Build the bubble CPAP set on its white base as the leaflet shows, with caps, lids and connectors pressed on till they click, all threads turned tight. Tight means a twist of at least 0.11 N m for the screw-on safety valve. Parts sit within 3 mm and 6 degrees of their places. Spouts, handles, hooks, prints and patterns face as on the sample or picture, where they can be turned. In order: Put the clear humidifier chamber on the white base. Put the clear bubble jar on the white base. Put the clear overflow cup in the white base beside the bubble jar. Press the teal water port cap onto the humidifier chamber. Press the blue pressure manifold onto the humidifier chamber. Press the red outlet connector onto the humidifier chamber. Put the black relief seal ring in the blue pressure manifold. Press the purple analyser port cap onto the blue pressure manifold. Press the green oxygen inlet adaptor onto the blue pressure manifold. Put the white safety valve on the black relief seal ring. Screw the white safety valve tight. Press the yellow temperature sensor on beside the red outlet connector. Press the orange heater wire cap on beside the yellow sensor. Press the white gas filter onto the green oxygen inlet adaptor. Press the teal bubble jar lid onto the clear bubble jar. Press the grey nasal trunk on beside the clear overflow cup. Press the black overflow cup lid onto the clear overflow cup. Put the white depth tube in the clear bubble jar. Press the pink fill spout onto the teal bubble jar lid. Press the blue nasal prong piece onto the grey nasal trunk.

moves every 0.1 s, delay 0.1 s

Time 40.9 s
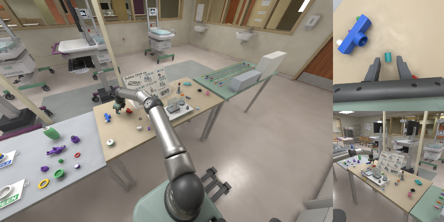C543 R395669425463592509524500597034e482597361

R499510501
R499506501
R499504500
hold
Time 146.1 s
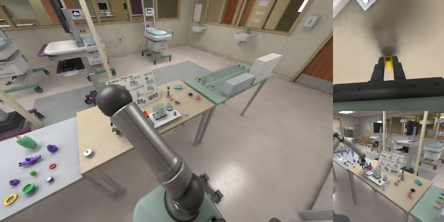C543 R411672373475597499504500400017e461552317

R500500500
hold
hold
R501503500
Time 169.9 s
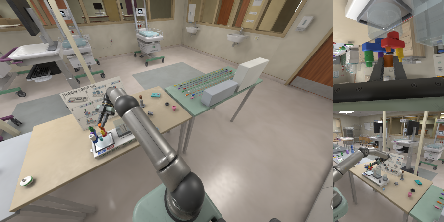C543 R397636359480550416597501478020e459578339

R500506500
R500505500
R500505500
R500506500
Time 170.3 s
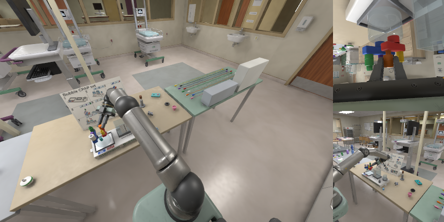C543 R397638359480550416598501478020e458579339

R500506500
R500506500
R500506500
R500507500
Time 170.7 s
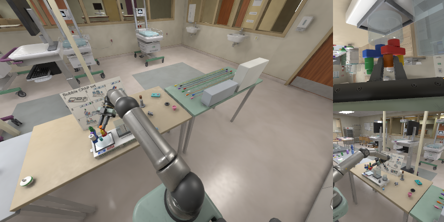C543 R397640359480550416597501478020e458580340

R500509500
R500511500
R500514500
R500516500
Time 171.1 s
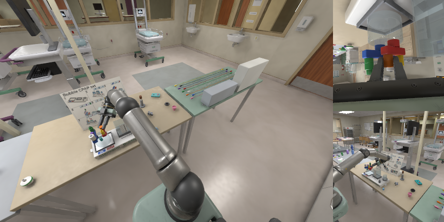C543 R396641359480549415598501478020e458581340

R499501501500500500500
R499501500501500499500
hold
hold
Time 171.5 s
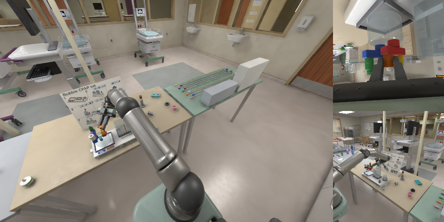C543 R397640359481549415598500478020e458581340

hold
hold
R500501500501500500510
R500501500502500500509
hold
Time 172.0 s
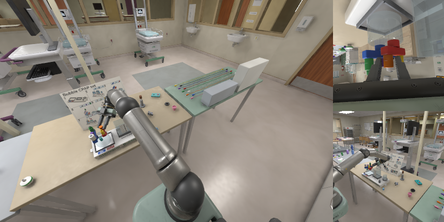C543 R397641359481549415598500478028e458581340

R501492505
R502481511
R494474504504498504500
R482473490509496510534
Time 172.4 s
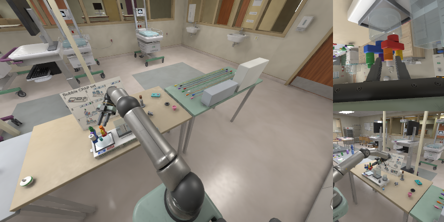C543 R397635361480551416598502478029e459580340

R471480477514494515500
R465491471518492518500
R460499467520490518500
R459501466521490518500
